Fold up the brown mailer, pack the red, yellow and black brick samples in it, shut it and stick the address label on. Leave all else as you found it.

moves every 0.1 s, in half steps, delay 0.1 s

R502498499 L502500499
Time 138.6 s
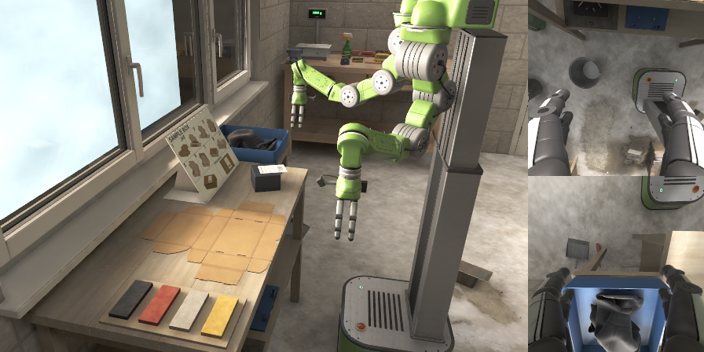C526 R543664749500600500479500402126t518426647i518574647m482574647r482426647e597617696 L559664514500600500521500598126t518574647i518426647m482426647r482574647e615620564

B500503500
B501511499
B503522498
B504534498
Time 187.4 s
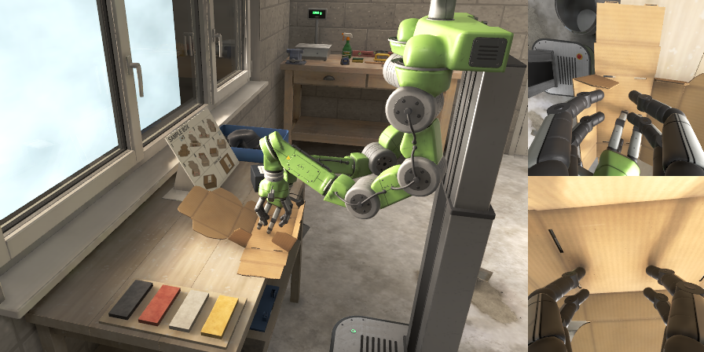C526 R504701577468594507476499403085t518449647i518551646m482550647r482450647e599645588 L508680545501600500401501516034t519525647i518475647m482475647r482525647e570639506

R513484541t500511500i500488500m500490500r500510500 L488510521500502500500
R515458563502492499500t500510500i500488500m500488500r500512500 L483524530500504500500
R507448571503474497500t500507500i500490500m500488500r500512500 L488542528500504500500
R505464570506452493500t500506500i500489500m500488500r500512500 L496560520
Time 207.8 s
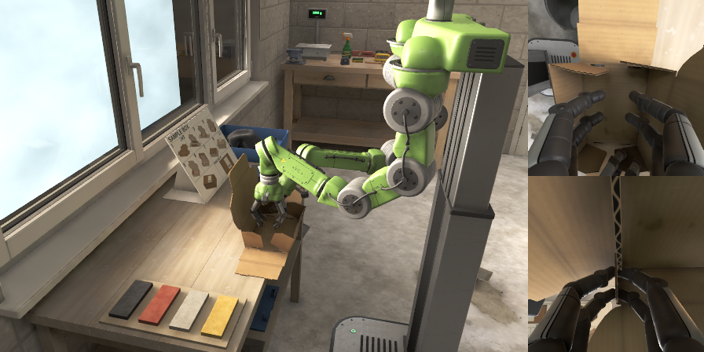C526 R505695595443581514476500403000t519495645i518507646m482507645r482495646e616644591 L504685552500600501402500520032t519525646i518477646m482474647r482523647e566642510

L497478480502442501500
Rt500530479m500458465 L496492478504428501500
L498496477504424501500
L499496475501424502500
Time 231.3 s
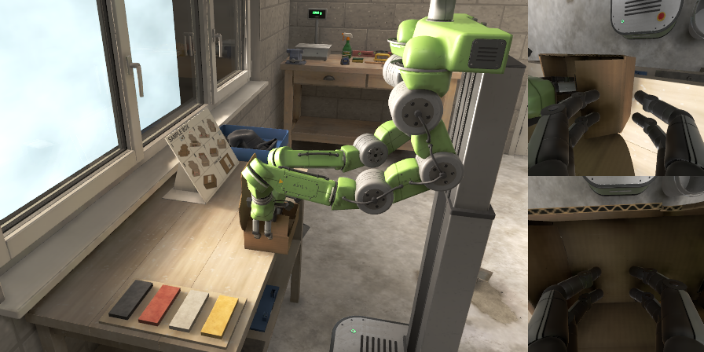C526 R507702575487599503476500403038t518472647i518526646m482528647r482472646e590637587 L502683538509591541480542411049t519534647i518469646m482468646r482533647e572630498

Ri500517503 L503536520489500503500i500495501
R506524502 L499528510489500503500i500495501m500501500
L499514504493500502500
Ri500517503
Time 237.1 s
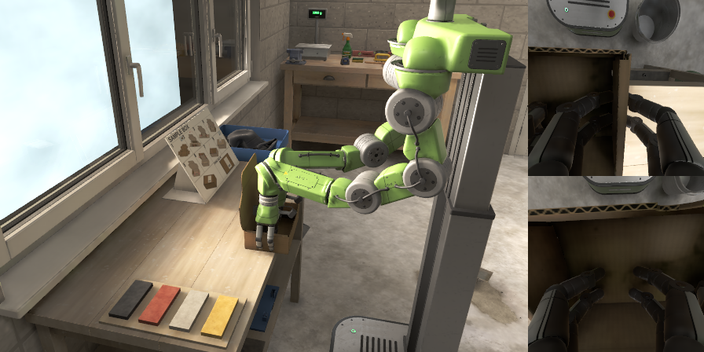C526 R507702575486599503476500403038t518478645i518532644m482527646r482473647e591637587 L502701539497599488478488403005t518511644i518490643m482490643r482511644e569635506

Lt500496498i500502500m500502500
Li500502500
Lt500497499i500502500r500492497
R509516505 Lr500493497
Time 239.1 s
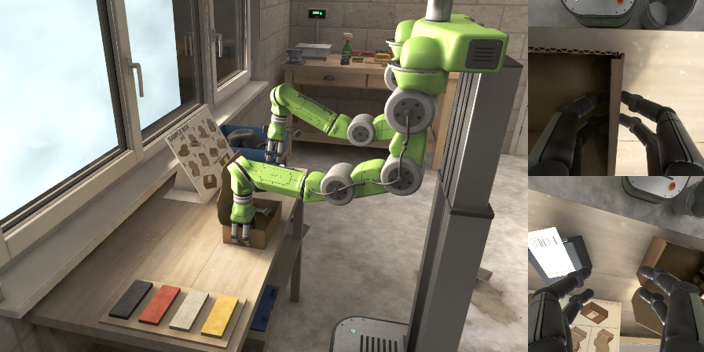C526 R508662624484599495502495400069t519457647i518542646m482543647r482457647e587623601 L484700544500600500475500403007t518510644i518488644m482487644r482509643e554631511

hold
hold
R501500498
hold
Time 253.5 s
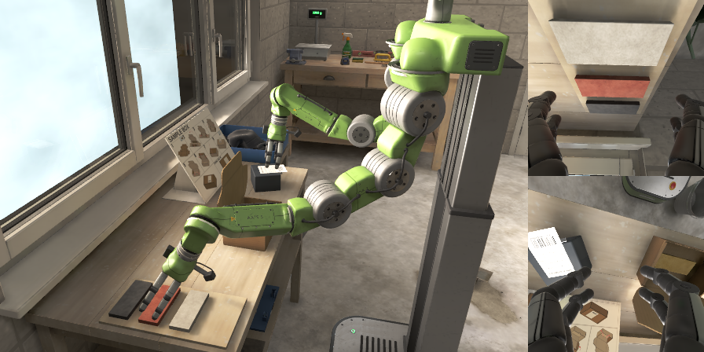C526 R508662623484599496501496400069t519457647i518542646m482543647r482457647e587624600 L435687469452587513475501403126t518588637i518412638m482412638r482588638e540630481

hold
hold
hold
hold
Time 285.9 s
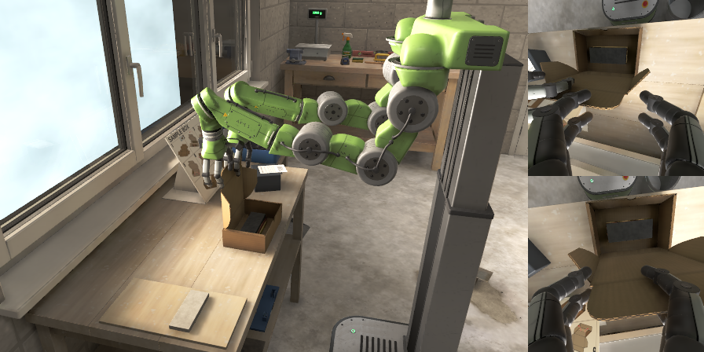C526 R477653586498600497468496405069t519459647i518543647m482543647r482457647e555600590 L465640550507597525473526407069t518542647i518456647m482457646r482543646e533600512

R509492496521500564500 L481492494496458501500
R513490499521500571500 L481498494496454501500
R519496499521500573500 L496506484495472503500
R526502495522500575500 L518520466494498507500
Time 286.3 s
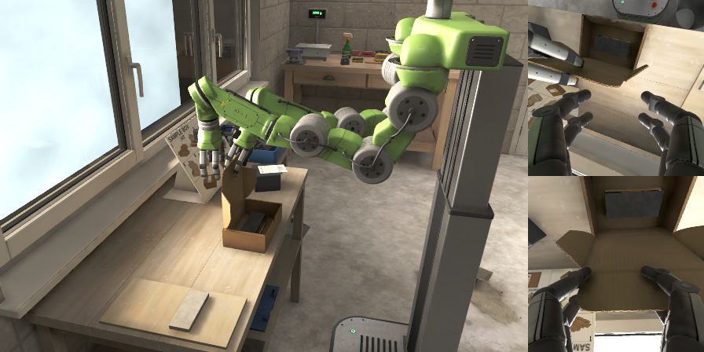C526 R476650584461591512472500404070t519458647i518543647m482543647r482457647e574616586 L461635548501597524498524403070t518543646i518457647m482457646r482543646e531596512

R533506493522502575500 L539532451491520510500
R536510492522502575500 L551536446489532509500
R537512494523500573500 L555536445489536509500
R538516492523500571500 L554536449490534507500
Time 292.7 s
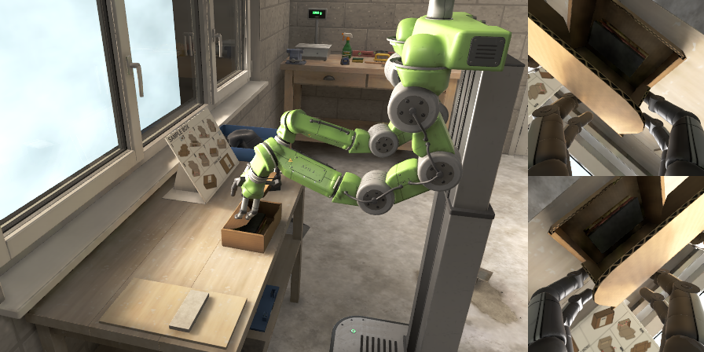C526 R494669589449585488437454438071t519457647i518544646m482544647r482457647e601630591 L481669549464585538518546413071t519543647i518456647m482457646r482543646e575632500

R521530493505496520500 L523528494507504519500
R514520496502496513500i500498500 L514518496505502512500
R506500502 L502506501495506503500
R501466513505496497500 L484490506474524490500i500502500
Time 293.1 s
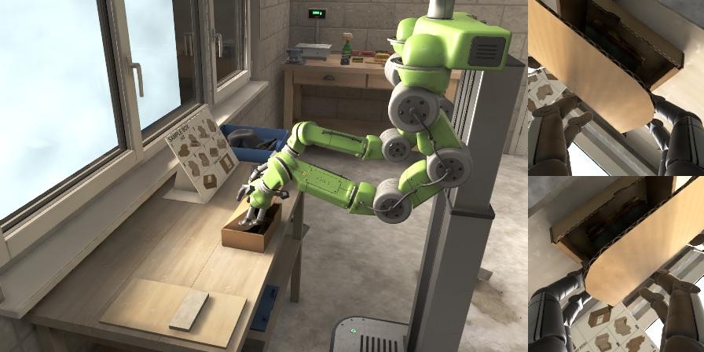C526 R498674588439578489445448435071t519457647i518544646m482544647r482457647e612634591 L485674548455579542510552415071t518543646i518456647m482457646r482543646e585636496

R502440515513488489500 L471480508454540480500
R514436496529474479500 L464472508442546477500
R527446472539464472500t500499500i500501500 L464474510441544479500i500503500
R534450462544460469500i500501500 L465482519449540481500t500501501
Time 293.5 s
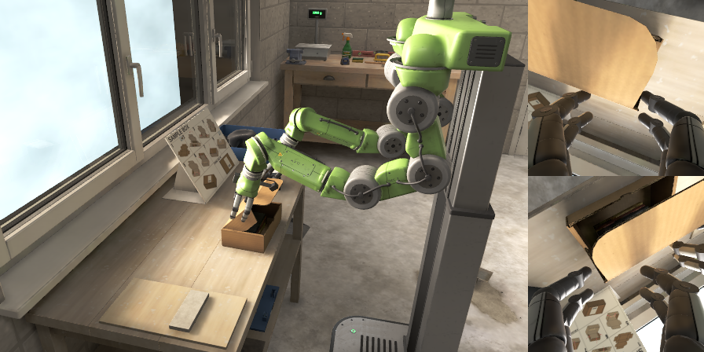C526 R500663588448585494450464421068t519458647i518542646m482544647r482457647e608630591 L479671549476594523488521403069t519542646i518456647m482457646r482543646e567630503

R537456459544462469500 L468500532461530485500
R542472449536468475500 L469526556477516491500i500501500
R546492440524478482500 L475546566i500499500
R550518433512490489500 L490542543
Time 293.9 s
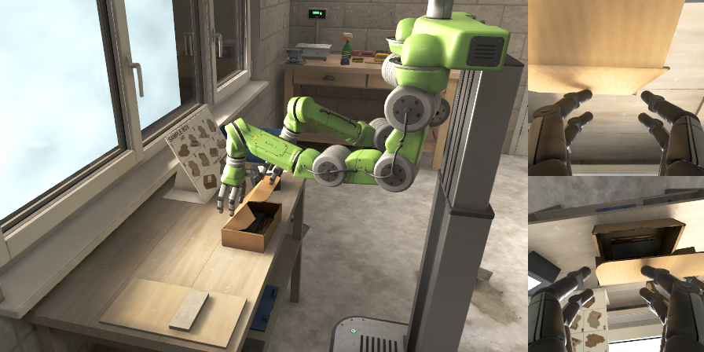C526 R508657579464593508468496405070t519457647i518543646m482544647r482457647e602623589 L472674557488599503471499404069t519543647i518458647m482457646r482543646e548620517

R547528437504496495500 L504528516
R530520461 L508516500503500503500
R511506484
Li500497500
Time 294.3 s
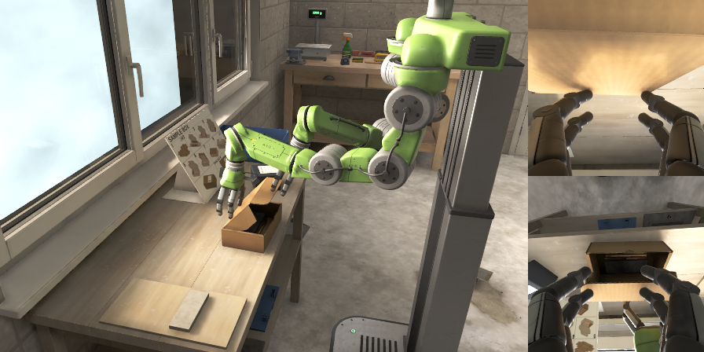C526 R515661569467594510471500404070t519457647i518543646m482544647r482457647e605623588 L472678561487599504471500404068t518543647i518459646m482457646r482543646e546621520

Lt500500499
L504506499i500497501
hold
hold
hold
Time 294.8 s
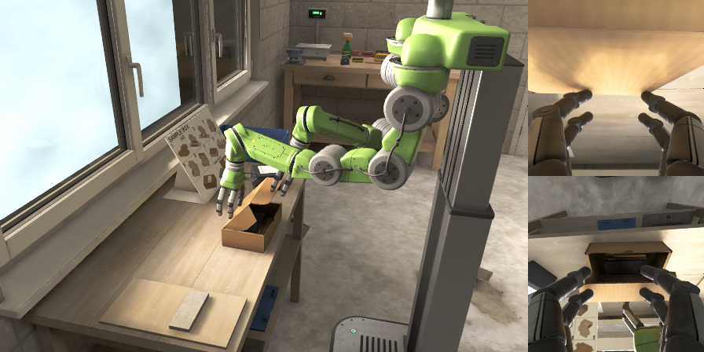C526 R515661569467594510471500404070t519457647i518543646m482544647r482457647e605623588 L472678561487599504471500404068t518543646i518458646m482457646r482543646e546621520

R505518497 L507506498
R509538498e508528502 Li500496500e504502499
R509548498 L507506498i500496500
R504548501m500499499 L507504498
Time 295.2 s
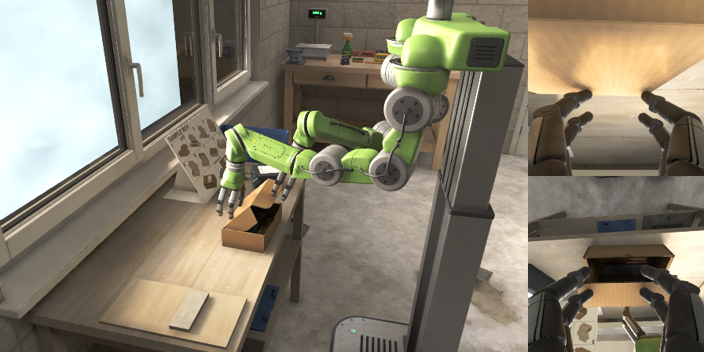C526 R516666569467594510471500404070t519457647i518543646m482544647r482457647e606626588 L472679561487599504471500404069t518543646i518458646m482457646r482543646e547621519

R493546502 L507504498i500496501
R486548504 L507504498
R484546506m500499500 L507506498
R486546504 L509510498
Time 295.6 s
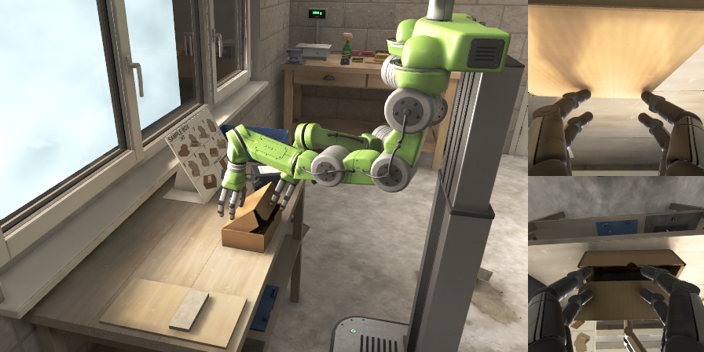C526 R514676569468594510471500404070t519457647i518543646m482543646r482457646e606630588 L473679561487599504471500404071t518543646i518456647m482457646r482543646e548621519

R493548502r500500501 L513514498
R502548501 L516516496i500498500
R509540498m500500501 L516522496
R511528497 L516526496
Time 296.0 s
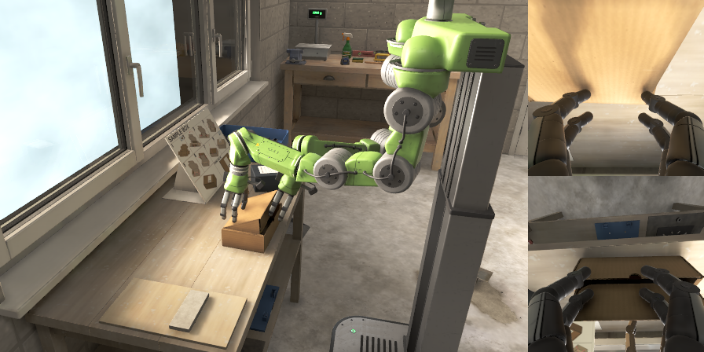C526 R513686569468594510471500404070t519457647i518543646m482543646r482457647e606633588 L475682560486599504472500404071t518543646i518456647m482457646r482543646e549623518

R514512496 L514526496i500499500
R514498496 L514528494
R511496497 Lt500500501
hold
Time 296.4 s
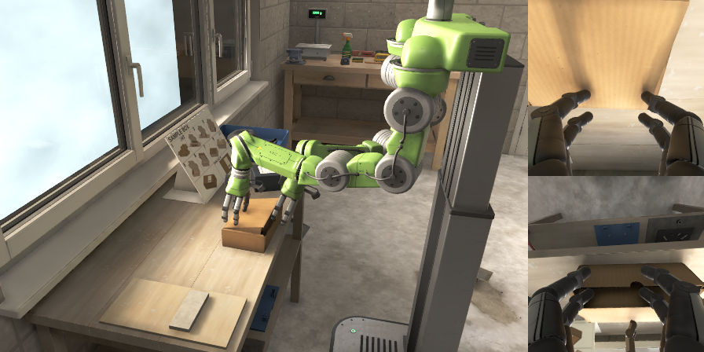C526 R516688569467594510471500404070t519457647i518543646m482543647r482457647e608634589 L476684560486599505472501404071t518543646i518456646m482457646r482543646e551624517

Rr500500499 L507518496
Rm500499499
R506492502r500499499 L507520496i500500501
R518460511 L509526496
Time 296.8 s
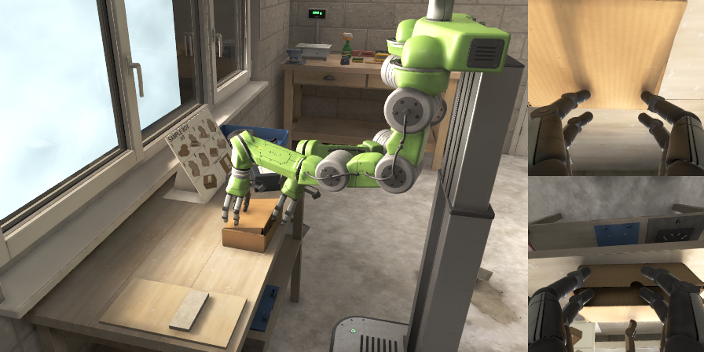C526 R516688569467594510471500404070t519457647i518543646m482543647r482458647e609634589 L476684560486599504472500404071t518543646i518456646m482457646r482543646e551624518

R525426528499502502500t500503500i500497500m500497500r500502500 L509530496i500500502
R515430558488514505500t500508500i500491500m500493500r500509500 L507522498
R496454586477526508500t500512500i500488500m500488500r500512500 L505520497
R471472608471536513500t500512500i500488500m500488500r500512500 Li500500501
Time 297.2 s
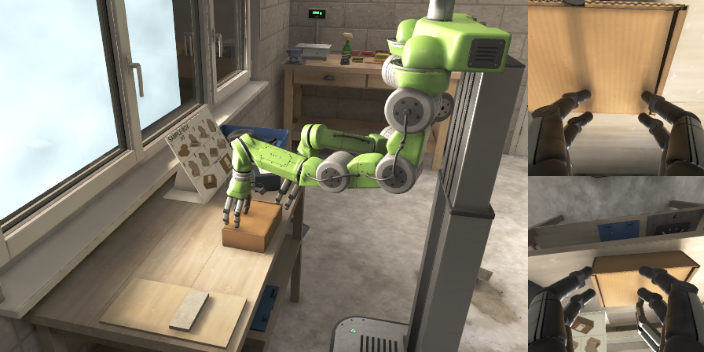C526 R519677577466594506465493407060t519462647i518538647m482539647r482462646e614631591 L477686560487599505471501404071t518543647i518457647m482457646r482543646e551625517

R449480621469540514500t500512500i500488500m500488500r500512500 L505522495i500500501
R432484630466542515500t500511500i500488500m500488500r500512500
R424484634466542515500t500503499i500496499m500495499r500504499
R436482636468542516500t500507498i500490498m500490498r500509498 L505518495
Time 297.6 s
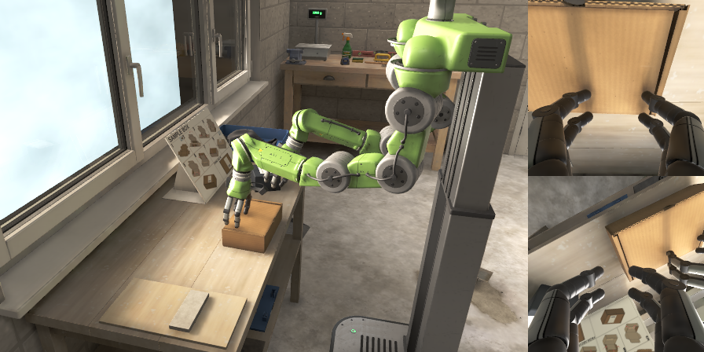C526 R508672603456590495442468425031t519477647i518524647m482524647r482476646e611631591 L477686560487599505471501404071t518543647i518457646m482457646r482543646e551625517

R460482634468542516500t500502500i500497500m500497500r500503500 L505512495
R491484624468542516500t500503500i500497500m500497500r500503500 L505502495i500501501
R521484610468542516500t500499501i500501501m500501501r500499501 L505492495t501499500
R541484595468542516500t500502500i500497500m500497500r500502500 L505484497
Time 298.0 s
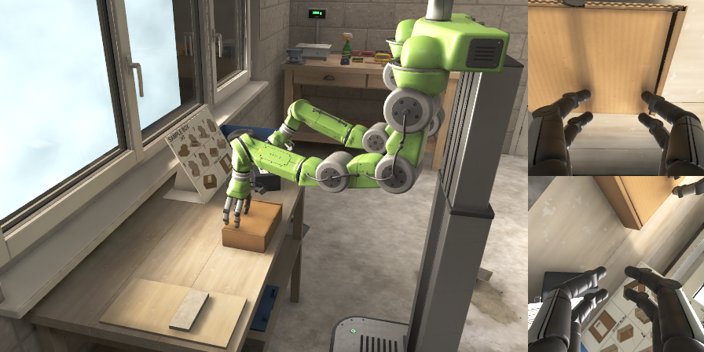C526 R501669630445582489428446456024t519480646i518520646m482520646r482480646e601630597 L477686560487599504471501404071t518543647i518456647m482457646r482543646e551625517

R553488584468540518500t500500501i500500501m500501501r500500501 L505474497t500497500i500502500m500503500r500497500
R563506576474528526500 L514460487505496504500t499492500i500507499m500509500r500491500
R570526568484514535500t500499500 L523452479512490503500t499488500i500511499m500512500r500488500
R574540563488504540500i500501500 L527444470517488505500t500488499i500512499m500512500r500488500
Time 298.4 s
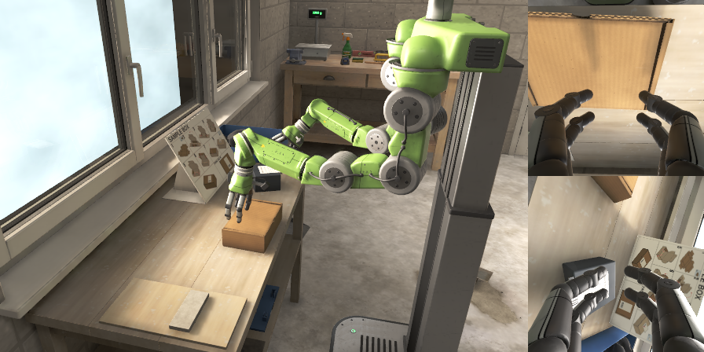C526 R510668646432572487430431485023t519480647i518520647m482520647r482480647e605631598 L478681559486599505472501404065t519540647i518459647m482460646r482540646e553624516

R572546562491502545500 L530442467519486506500t500498500i500504500m500503500r500497500
R566550567493502548500 L532440468519486506500t500493498i500511498m500511498r500489498
R558548567494502544500 L529444471518486503500t500498500i500503500m500503500r500497500
R535528543497500526500 L520464483510492501500t500495499i500506499m500507499r500493499
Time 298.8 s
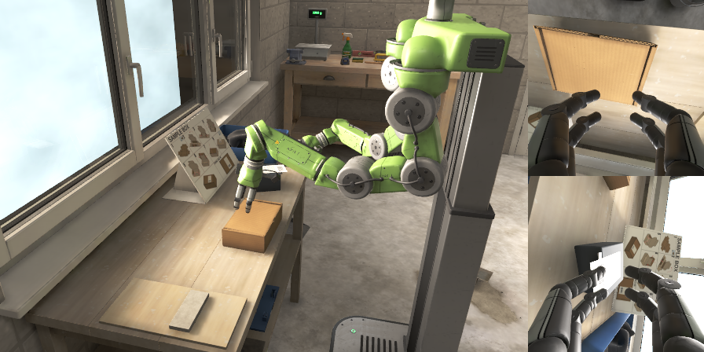C526 R526678662410541483459409493025t519480646i518521647m482521647r482480647e608638600 L485667552480596518482515403040t518528646i518472646m482473646r482527646e563625508

R513508514500500508500 Lt500501501i500499501m500498501r500502501
R501500498
L499500496
hold
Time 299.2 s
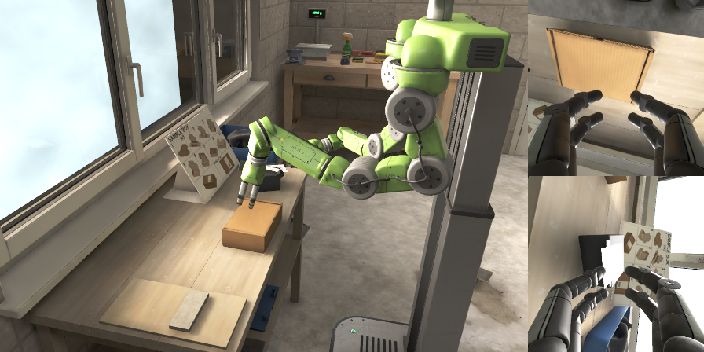C526 R529680666408534483466406494025t519480646i518521647m482521647r482480647e608640605 L486664551479596520485517403039t518528646i518472646m482473646r482527646e566624506

hold
hold
R501498496 L501500496
hold
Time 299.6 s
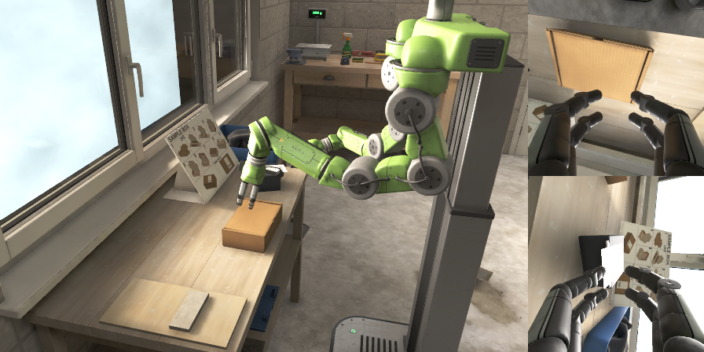C526 R529680666408535483466406494025t519480646i518521647m482521647r482480647e608640605 L486664551479596520485517403040t518528647i518472646m482472647r482528647e566624506

hold
hold
R500520492499502502500e500498500 Le498508501
R497542489
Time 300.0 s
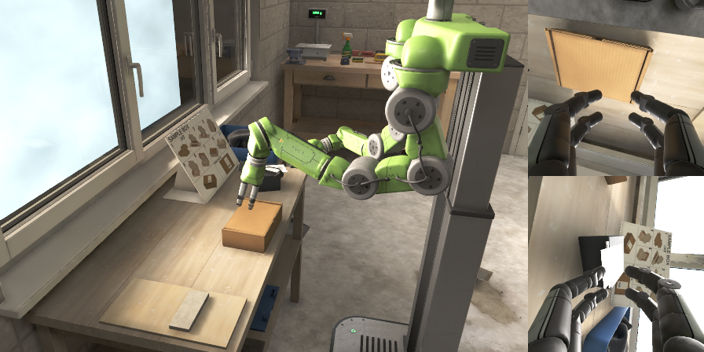C526 R529680666408535483466406494025t519480646i518521647m482521647r482480647e608640605 L486664551480596520485517403040t518528647i518472646m482472647r482528647e566624505

R489540488500502500500
R480522490
R474508490
R471502492
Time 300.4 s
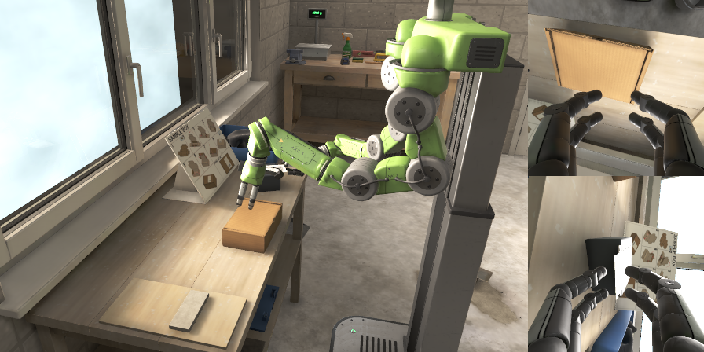C526 R525687664407534484466406494025t519480646i518521647m482521647r482480647e608641605 L486664551480596520485517403040t518528647i518472646m482472647r482528647e566625506

R483498495
hold
hold
Rt500502500i500497500m500496500r500503500
R501498498t500505500i500495500m500494500r500505500
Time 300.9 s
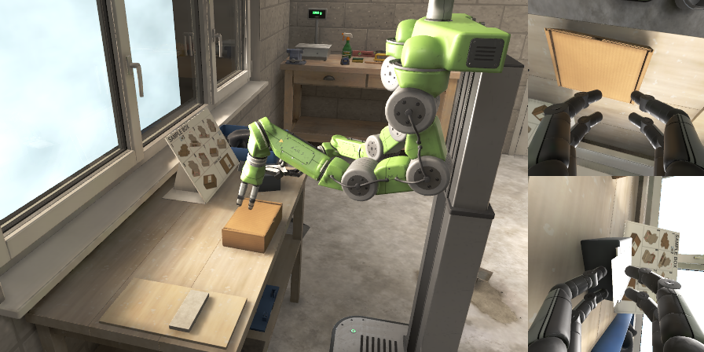C526 R522687663407534484466406494025t519480646i518521647m482521647r482480647e607641605 L486664551479596520485517403040t518528647i518472646m482472647r482528647e566625506

Ri500495500r500505500
Rt500505500i500495500m500494500r500505500
Rt500505500i500495500m500494500r500505500
Ri500495500m500494500r500505500
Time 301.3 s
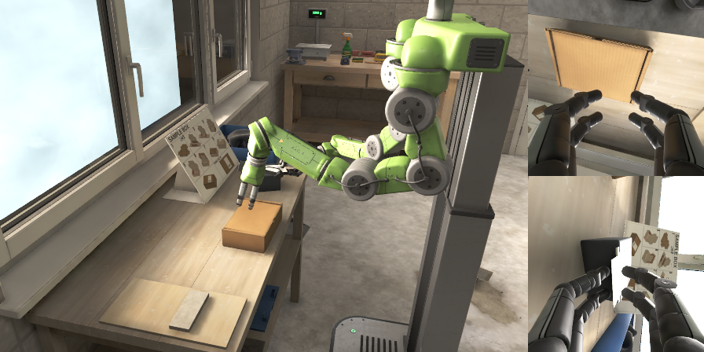C526 R522687663407534484466406494015t519485646i518516647m482515647r482485647e607641605 L486664551480596520485517403040t518528647i518472646m482472647r482528647e566625506

Rt500505500i500494500m500494500r500506500
Rt500505501i500494500m500494500r500506500
Rt500505501i500494500m500494500r500506500
Rt500505500i500495500r500505500
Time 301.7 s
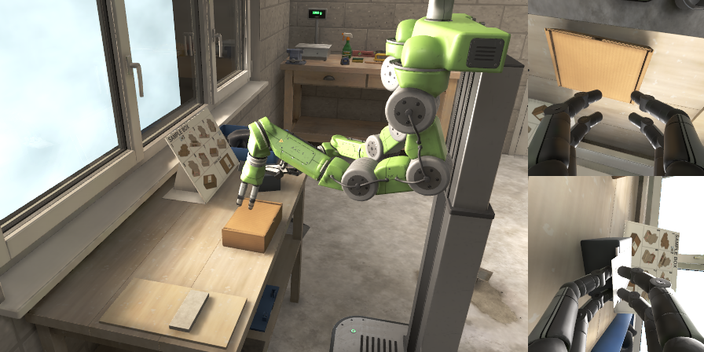C526 R522687663407534484466406494002t519491647i518509647m482508647r482491647e607641605 L486664551479596520485517403040t518528647i518472646m482472647r482528647e566625506

Rt500503498i500494497m500492496r500507497
Rt500507495i500488493m500486492r500513493
Rt500510494i500484491m500481490r500518490
Rm500483491r500517491
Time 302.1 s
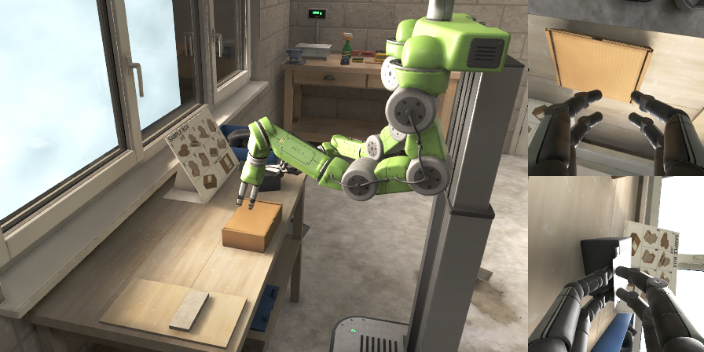C526 R522687663407534484466406494000t519493647i518507647m482507647r482493647e607641605 L486664551479596520485517403040t518528647i518472646m482472647r482528647e566625506

hold
Ri500486493
Rr500515492
R502498499
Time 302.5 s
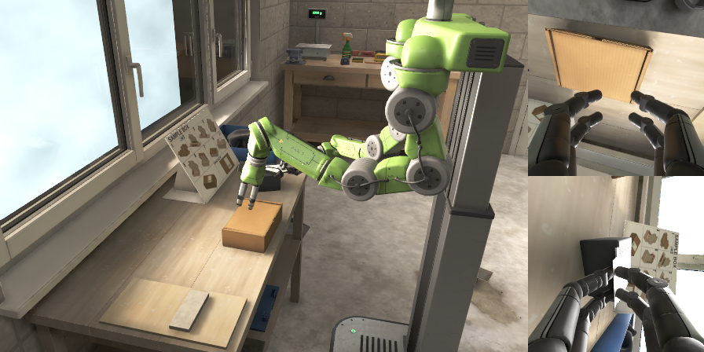C526 R522687663407534484466406494000t519494646i518506646m482506647r482494646e607641605 L486665551480596520485517403040t518528647i518472646m482472647r482528647e566625506

R504482499
R504464499
R501450498501502498500
R494442498501502496500
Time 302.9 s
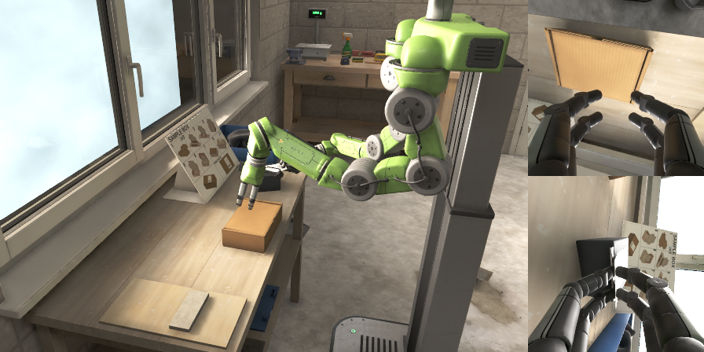C526 R522684663407534484466406494000t519494646i518506646m482506646r482494646e607640604 L486665551480596520485517403040t518528647i518472646m482472647r482528647e566625506

R482432499502500494500
R472428496502500492500
R461436483501504490500
R452452465501508490500
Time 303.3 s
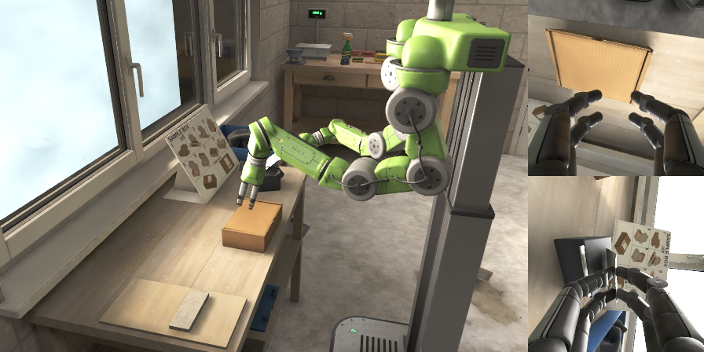C526 R519671663409539486462408494000t519494646i518506646m482506646r482494646e607637602 L486664551479596520485517403040t518528647i518472646m482472647r482528647e566625506

R436470446499514487500
R420482431500518485500
R404486422502520486500
R397488416501520488500 L500498500t500497500i500503500m500503500r500497500
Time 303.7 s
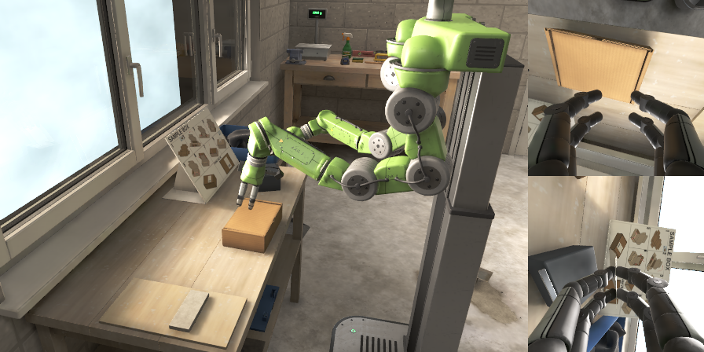C526 R507665655412547492454411497000t519494646i518506646m482506646r482494646e608634596 L486664551479596520485517403040t518528647i518472646m482472647r482528647e566625506

R403492402501520490500 L497500503t500495500i500505500m500505500r500495500
R421498382501520496500 L493502509497502497500t500495500
R463504360503518505500 L487506517493506496500t500495500i500505500m500505500r500495500
R506512348502514513500 L479508523491508495500t500498500i500502500m500502500r500497500
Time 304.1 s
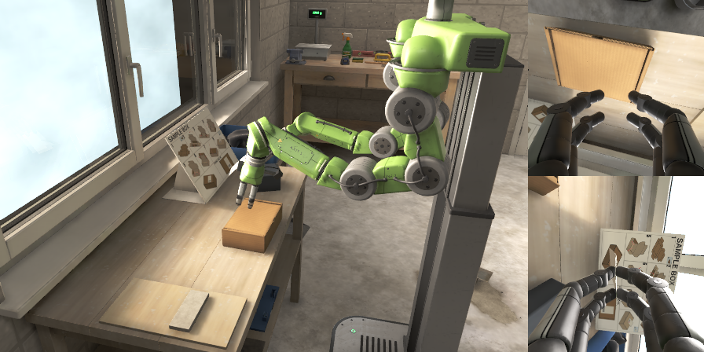C526 R485663633416554507446416505000t519494646i518506646m482506646r482494646e606632594 L485665552480596519484516403032t518524647i518476646m482476646r482524647e565625506

R548516345504512516500 L476510524490506493500t500494498i500509497m500509497r500490497
R573520346504512516500 L476508526490506493500t500498500i500502500m500502500r500498500
R575520355501512517500 L475510528491508495500t500493498i500509497m500509497r500491497
R559520365501512517500 L475512530491508495500t500500501i500500501m500500501r500500501
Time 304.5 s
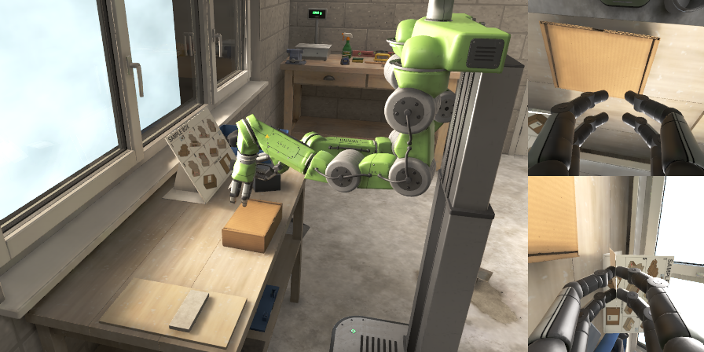C526 R492666601413546518454411508000t519494646i518506646m482506646r482494646e623632591 L480667557486598513480510403020t518519646i518482645m482482645r482517645e555621513

R534520383501512517500 L473512530490506493500t500502501i500497501m500498501r500503501
R512524399502510515500 L473510528490506493500i500495502m500495502
R504534428502506509500 L474510526489508495500
R504544457 L480512527491508495500
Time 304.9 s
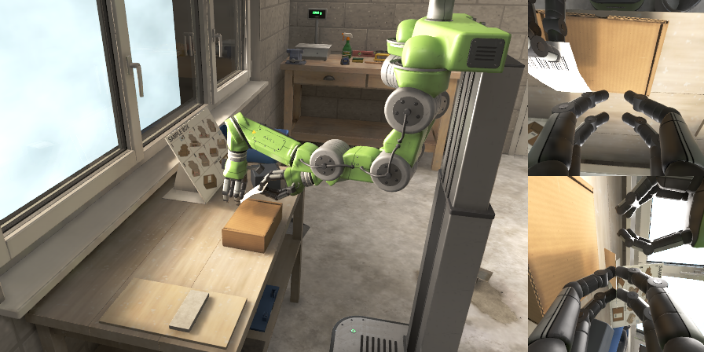C526 R500670576410535526466406510000t519494646i518506646m482506646r482494646e623639597 L475670563492600506475504403022t518519647i518481646m482482646r482518646e545616520

R508542479497500489500 L496522536
R510534493493500475500 L515536544498502499500
R509524496491500473500 L523544542
R509520498493500475500 L521544535
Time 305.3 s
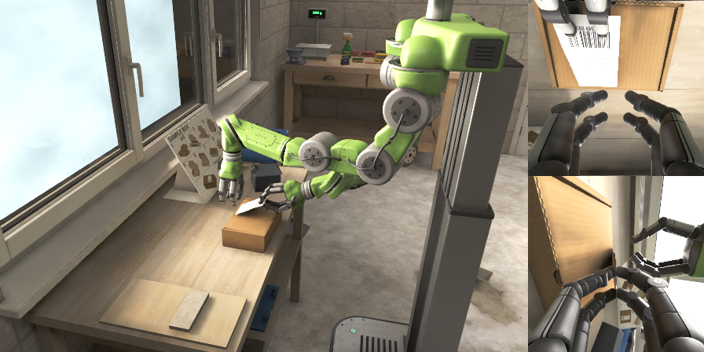C526 R501678570413542526460409512000t519494646i518506646m482506646r482494646e619641595 L473676570496600501472500404023t518520647i518480646m482480646r482519646e540614527

R505512497494498484500 L515542519
L509536505
R502500499501500498500 L507534498
Rt500508496i500485492m500483491r500514493 L507534496
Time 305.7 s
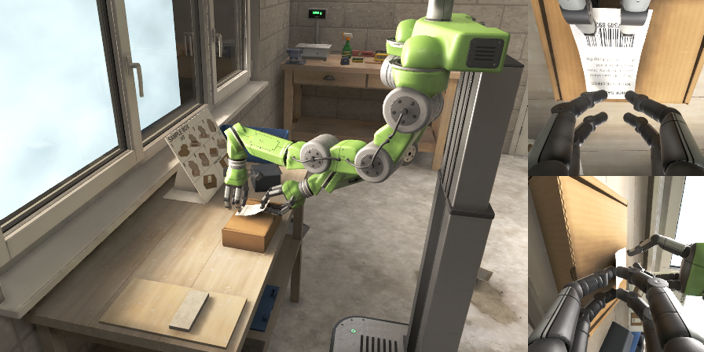C526 R502682570418553524449415515000t519494646i518506646m482506646r482494646e619639594 L476685575496600501471500404023t518520647i518480646m482480646r482520646e541617529

L505524497
L505524495
hold
Li500499502
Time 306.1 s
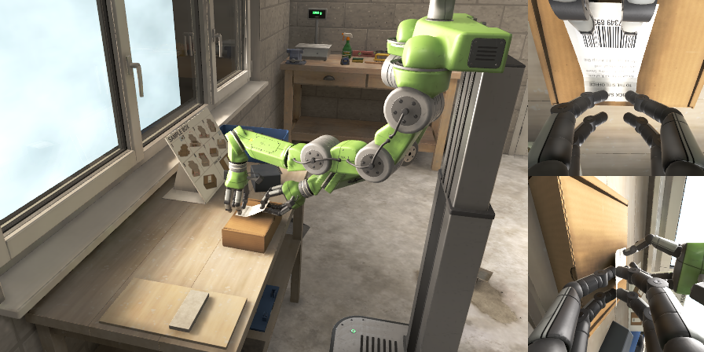C526 R502682570419553524449415515000t519494646i518506646m482506646r482494646e618639594 L476686575495600501471500404023t518520646i518481645m482480646r482520646e541617529

R500500500 Lt500499500i500501500m500503499r500497499
Lt500496499i500506499m500509498r500492498
Lt500492498i500511497m500513496r500487496
hold
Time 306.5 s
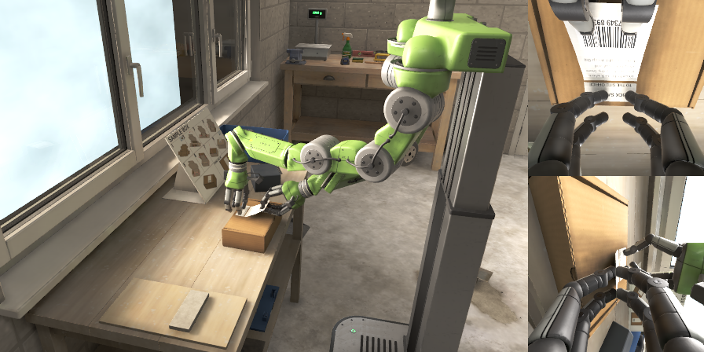C526 R502682570419553524449415515000t519494646i518506646m482506646r482494646e618639594 L476686575495600501471500404022t518520646i518481645m482483646r482517646e541617530

Rt500507497i500487493m500484492r500513494 Lm500505498r500495498
Rt500503499i500494498m500493497r500506498 L508520502t500504502i500491503m500489503r500511503
R502496501t500499500i500501500m500501500r500499500 Lt500505503
Rt500499500i500502500m500502500r500498500 Lt500506503
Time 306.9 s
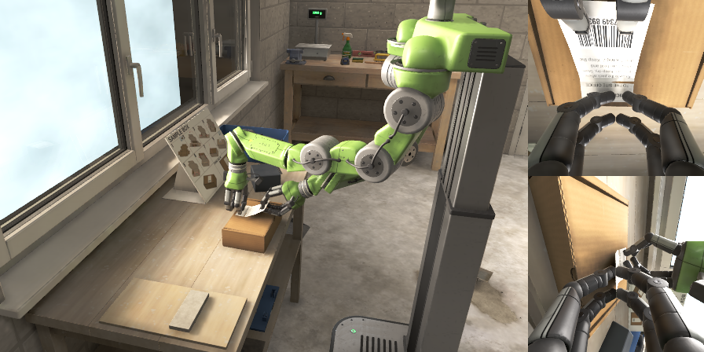C526 R502682570419553524449415515000t519494646i518506646m482506646r482494646e618639594 L476687574495600500471499404011t518516644i518490643m482490643r482510643e541618529

R502498501t500498500i500502500m500503500r500498500 Lt500505503i500491503
Rt500498500i500503500m500503500r500498500 L507522498t500504504i500491503r500502501
Rt500497499i500504500m500504500r500497499 Lt500504504i500490504
Rt500490499i500510500m500510500r500490499 Lt500505503i500490503
